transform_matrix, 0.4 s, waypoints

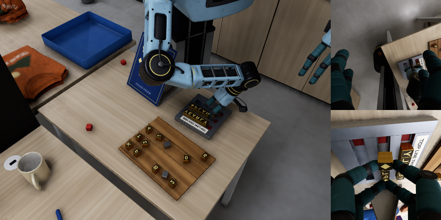R 283 -143 70, -34 -29 -89, 38 -91 15, 16, tips 19 -17 130, 19 16 131, -19 5 127, -19 -6 127. L 511 38 361, 0 0 -100, 0 -100 0, 112, tips 19 66 131, 19 -66 131, -19 -66 131, -19 66 131. Base. Camera 811 -626 836, -59 32 -75, 47 88 0
right matrix: 0.860 0.383 -0.337 0.283 0.291 -0.911 -0.292 -0.143 -0.419 0.153 -0.895 0.070; gripper: 0.016; thumb: 0.019 -0.017 0.130; index: 0.019 0.016 0.131; middle: -0.019 0.005 0.127; ring: -0.019 -0.006 0.127
left matrix: 1.000 0.000 -0.002 0.511 0.000 -1.000 0.001 0.038 -0.002 -0.001 -1.000 0.361; gripper: 0.112; thumb: 0.019 0.066 0.131; index: 0.019 -0.066 0.131; middle: -0.019 -0.066 0.131; ring: -0.019 0.066 0.131
base: 0.000 0.000 0.000

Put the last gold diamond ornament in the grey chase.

right matrix: 0.860 0.383 -0.337 0.280 0.291 -0.911 -0.293 -0.144 -0.419 0.154 -0.895 0.053; gripper: 0.002; thumb: 0.019 -0.002 0.125; index: 0.019 -0.008 0.120; middle: -0.019 -0.006 0.121; ring: -0.019 0.004 0.121
left matrix: 1.000 0.000 -0.001 0.511 0.000 -1.000 0.001 0.038 -0.001 -0.001 -1.000 0.360
base: 0.000 0.000 0.001
